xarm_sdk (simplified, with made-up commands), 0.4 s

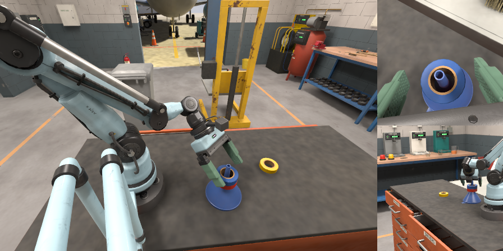R 249 -107 114, 34 -62 -71, -87 -48 0, 94. Camera 32 -358 484, 30 77 -57, 93 -36 0
arm.set_servo_cartesian([249.0, -106.8, 113.9, 179.7, -44.9, -60.8])
arm.set_gripper_position(850)

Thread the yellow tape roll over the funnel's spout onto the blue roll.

arm.set_servo_cartesian([301.2, -92.0, 167.7, 179.0, -42.7, -51.8])
